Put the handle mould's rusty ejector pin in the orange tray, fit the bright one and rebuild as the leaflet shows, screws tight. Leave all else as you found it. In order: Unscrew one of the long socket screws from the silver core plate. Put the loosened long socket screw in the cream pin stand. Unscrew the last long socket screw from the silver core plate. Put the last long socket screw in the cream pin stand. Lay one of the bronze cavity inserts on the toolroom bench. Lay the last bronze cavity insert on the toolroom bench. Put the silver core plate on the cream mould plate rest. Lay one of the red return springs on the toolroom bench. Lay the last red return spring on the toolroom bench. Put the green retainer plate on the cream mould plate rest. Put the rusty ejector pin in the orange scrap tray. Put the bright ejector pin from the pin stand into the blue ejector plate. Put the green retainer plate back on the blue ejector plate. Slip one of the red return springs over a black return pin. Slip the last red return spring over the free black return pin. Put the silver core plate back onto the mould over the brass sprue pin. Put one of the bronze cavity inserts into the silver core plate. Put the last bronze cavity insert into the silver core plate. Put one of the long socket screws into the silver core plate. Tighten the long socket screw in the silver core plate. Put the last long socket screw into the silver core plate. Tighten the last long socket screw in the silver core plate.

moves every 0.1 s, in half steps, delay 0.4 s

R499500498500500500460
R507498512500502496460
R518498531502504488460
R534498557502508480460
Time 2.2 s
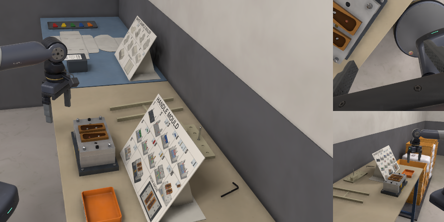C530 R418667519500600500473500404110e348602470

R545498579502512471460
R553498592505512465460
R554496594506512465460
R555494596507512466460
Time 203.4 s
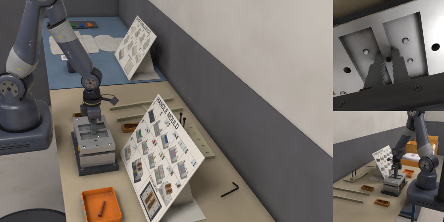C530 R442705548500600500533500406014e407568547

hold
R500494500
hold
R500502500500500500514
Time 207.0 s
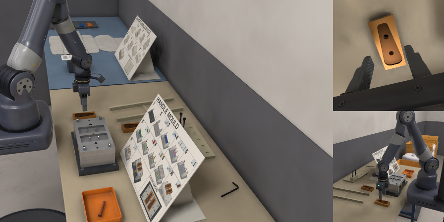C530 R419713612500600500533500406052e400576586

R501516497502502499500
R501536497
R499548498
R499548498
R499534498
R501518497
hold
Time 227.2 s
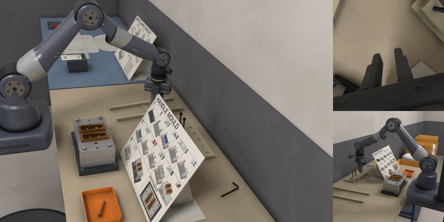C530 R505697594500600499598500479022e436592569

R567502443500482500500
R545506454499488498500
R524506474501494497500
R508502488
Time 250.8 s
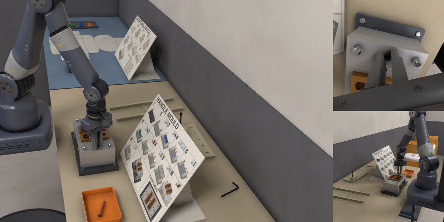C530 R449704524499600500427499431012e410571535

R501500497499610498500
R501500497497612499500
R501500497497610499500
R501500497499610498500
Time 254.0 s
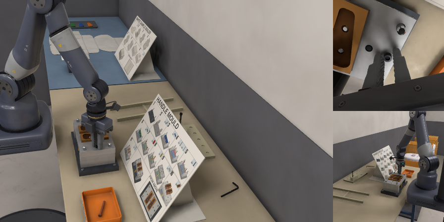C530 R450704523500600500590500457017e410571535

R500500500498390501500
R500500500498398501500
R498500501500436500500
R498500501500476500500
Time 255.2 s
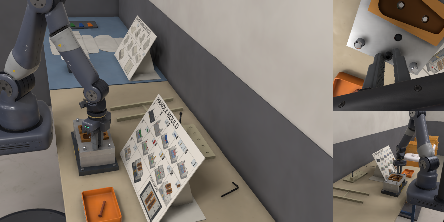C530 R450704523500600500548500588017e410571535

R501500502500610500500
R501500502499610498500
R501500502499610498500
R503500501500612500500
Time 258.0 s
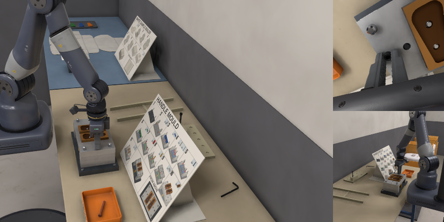C530 R450704524500600500493500600012e411571535

R500500500500390500500
R498500501500388500500
R498500501500390500500
R500498500500390500500
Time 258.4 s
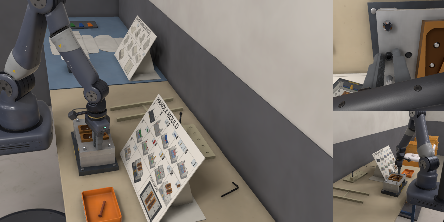C530 R450704523500600499435500576017e411571535

R500498500501390502500
R499500498501390502500
R499500498500390500500
R500500500500390500500
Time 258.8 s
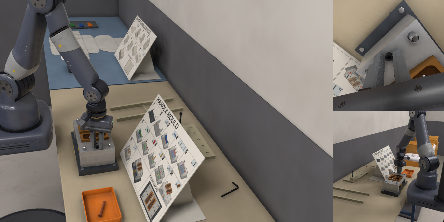C530 R450704524500600499400500502017e411571535

R498500501500390500500
R500500500500390500500
R500498500500390500500
R500498500500390500500
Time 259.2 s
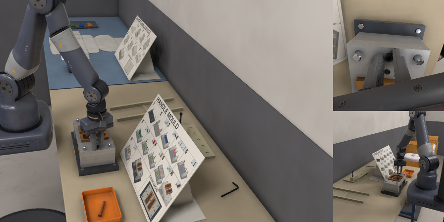C530 R450704523500600500431500427017e411571535

R497500499500392500500
R497500499498390501500
R500500500498390501500
R500500500501388502500
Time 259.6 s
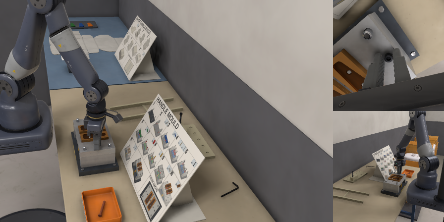C530 R450704524500600500508500400017e411571535

R500500500501390502500
R500498500500392500500
R500498500500390500500
R497500499500390500500
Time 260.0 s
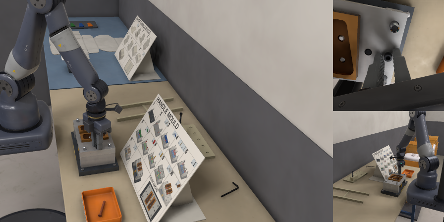C530 R450704524500600499586500448017e411571535

R497500499500392500500
R500500500500392500500
R500500500500398500500
R500500500500434500500
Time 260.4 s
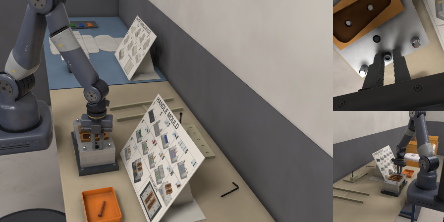C530 R450704524500600499598500519017e411571535

hold
hold
hold
R500498500500546500483
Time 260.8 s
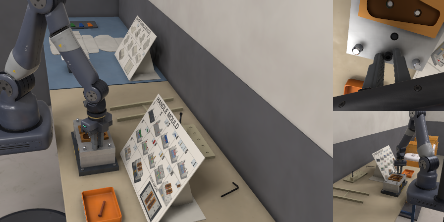C530 R450704523500600499554501584017e411571535

R500498500500592500500
R500500500500610500500
R500500500500610500500
R500500500499610498500
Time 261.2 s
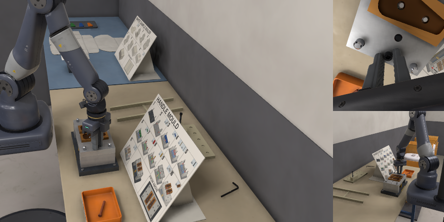C530 R450704523500600499550501587015e411571535

R501498502499612498500
R501498502499610498500
R501498502501610497500
R503498501501610497500
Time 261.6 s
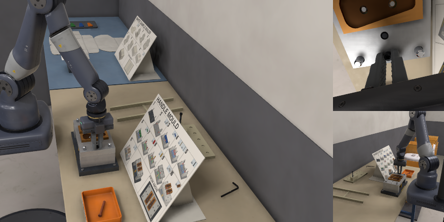C530 R450704523500600500594501533011e411571535

R503498501500610500500
R503498501500610500500
R503498501499612498500
R504498500499610498500
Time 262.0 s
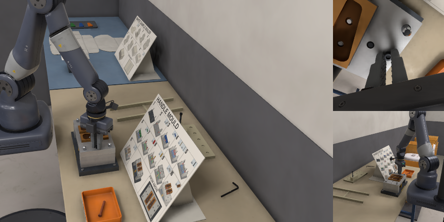C530 R449704523500600499588500452011e411571535

R504498500499610498500
R504498498498612496500
R504498498498610496500
R504498498499610498500
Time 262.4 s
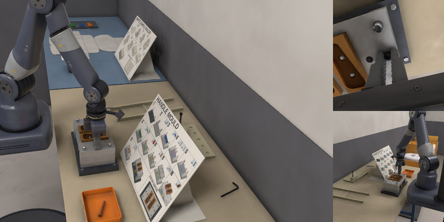C530 R449704524499600499523500403011e411571535

R504498498499610498500
R502498499499612498500
R500498500499612498500
R500498500499612498500
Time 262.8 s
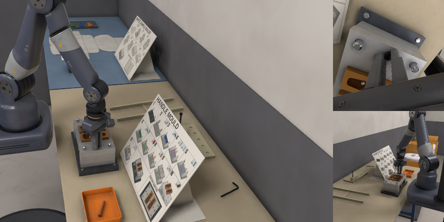C530 R449704524499600499443499418011e411571535

R500498500501610497500
R503498501501610497500
R502498499500614500500
R502498499500612500500
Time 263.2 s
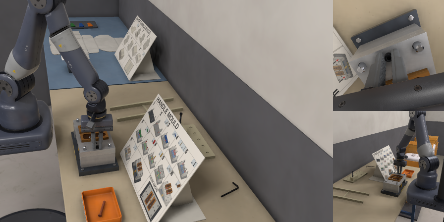C530 R450704523500600499401500487012e411571535

R502500499499610498500
R502500499499612498500
R502500499499604498500
R499498498500566500500
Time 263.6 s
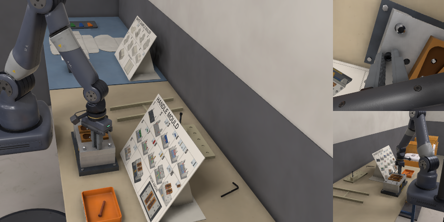C530 R450704524499600500431500573012e411571535

R499498498500524500500
hold
hold
R499498498500502500515
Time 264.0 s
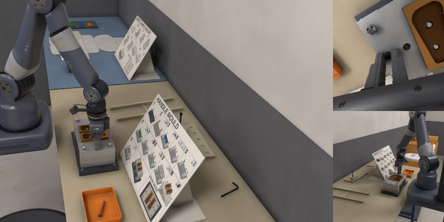C530 R450704524500600500494500600012e411571535

R499498498500502500512
hold
R498500501
R498490501
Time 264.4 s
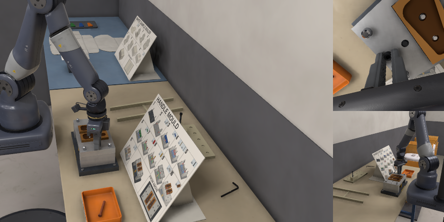C530 R450704524500600500505500600012e411571535

R498468501
R505458517500492500500
R517466545500482500503
R528480571500474500500
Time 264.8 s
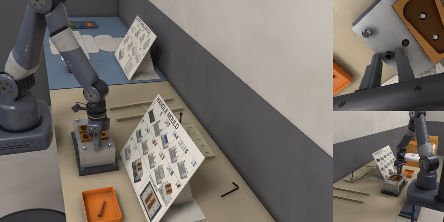C530 R450704523500600500506500600024e411571535

R536490589500466500495
R539498599500462500500
R539500601500462500500
R539502601501462502500
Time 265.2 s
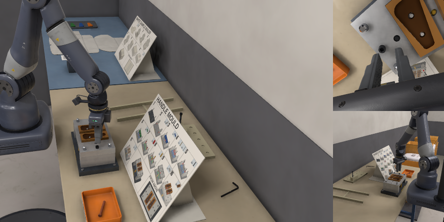C530 R452697528500600500499500600026e405568538

R539502601503462501500
R541502600502462499500
R544500596502462499500
R553500586503462501500
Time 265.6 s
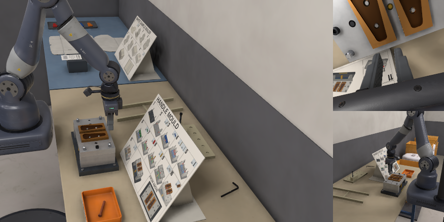C530 R460696549500600499473501596021e409569547

R567502569502462499500
R584502553502462499500
R595500537502462499500
R602500528502462499500
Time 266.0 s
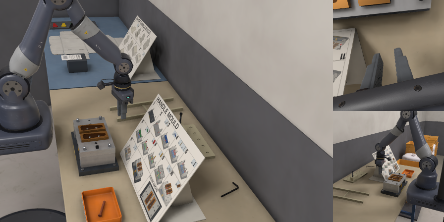C530 R469696571500600499446501584021e415573557

R604500524502462499500
R604500524502462499500
R604500524500464500500
R603500525499464498500
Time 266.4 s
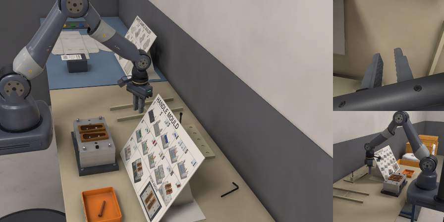C530 R487697584500600499424500565021e426581564

R603502525501462497500
R589504520501468497500
R565506513501478497500
R537504510501486497500
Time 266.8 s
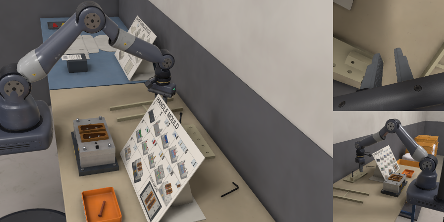C530 R513697590499600499407499538021e443600568

R515502504
hold
hold
hold
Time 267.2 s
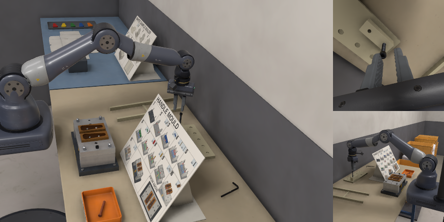C530 R529698594500600500402500518021e451615570

hold
R497498497
hold
hold
hold
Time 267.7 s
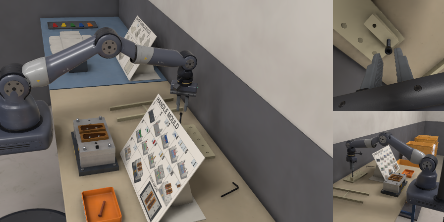C530 R531699595500600500401500516021e452618571

R499512498
R499526498501500502500
R499526498
R497516499
R497506499
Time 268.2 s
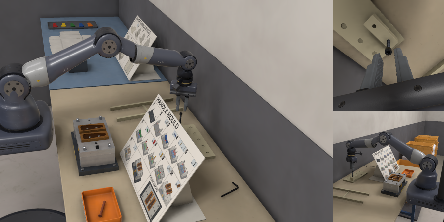C530 R531699595501600500401501516021e452617570

hold
R500498500500500500478
hold
R497500499
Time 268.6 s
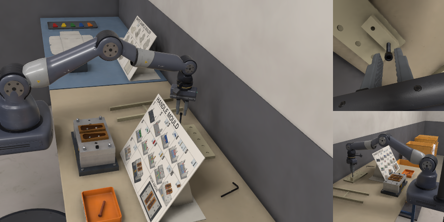C530 R531704595500600500401499516021e453620571

hold
R497498499
R497494499
R497488499
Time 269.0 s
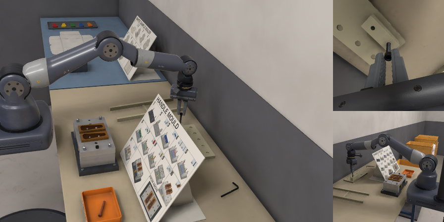C530 R531704595499600500401499516012e453620571

R499484498
R499486498
R499490498
hold
hold
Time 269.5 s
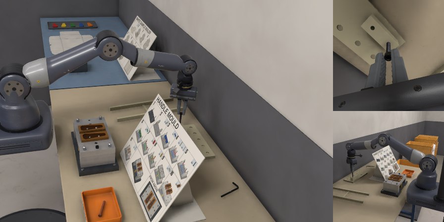C530 R531703595499600500401499516012e453620571

hold
R497478499
R495456498
R481446495500494500500
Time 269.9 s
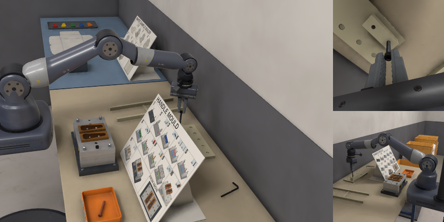C530 R531701595499600500401499516012e453619571

R463452490500486500500
R441460484500476500500
R421470480500468500500
R412476479500466500500
R412480477500466500500
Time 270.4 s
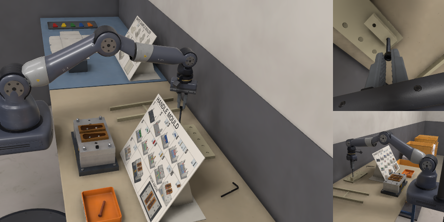C530 R529694595500600500401500514012e451614570

R412480477500466500500
R410480478499466503500
R410480478499464503500
R412480477500464500500
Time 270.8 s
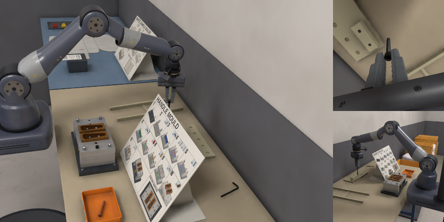C530 R514687591500600500400500492012e439595567

R412480477500466500500
R412480479501466502500
R412480479499466503500
R410480478498464501500
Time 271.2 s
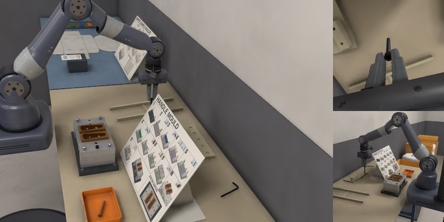C530 R495683586500600500406500466012e425581563

R410482478500464500500
R412484479501466502500
R412488477501466502500
R412492477498464501500
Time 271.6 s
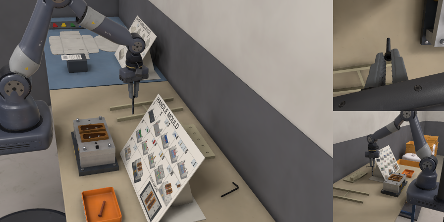C530 R476679582500600500418500442012e410571559

R412496479498464501500
R415500480501466502500
R424510481501470502500
R438520483500474500500
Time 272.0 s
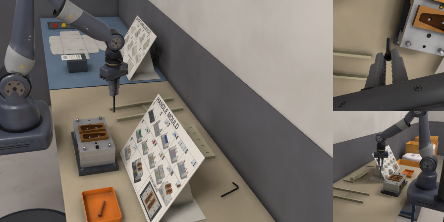C530 R456676577500600500437500422012e393564554

R463530490
R488532497500488500500
R500522500499454503500
R502506499500414500500
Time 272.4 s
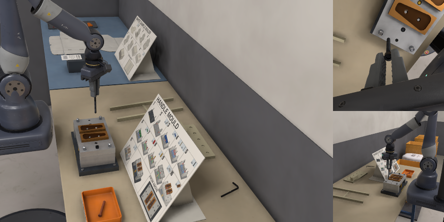C530 R438676573501600500459500409012e378561549

R499498498500396500500
R499498498500394500500
R502500499500392500500
R502500499500392500500
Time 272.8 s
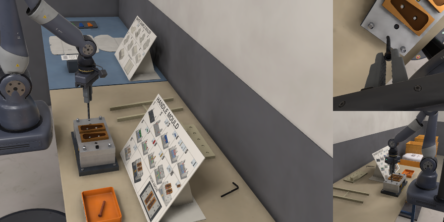C530 R433682572500600500479500402012e379561549

R499500498498394501500
R499500498498394501500
R500498500500392500500
R500498500500392500500
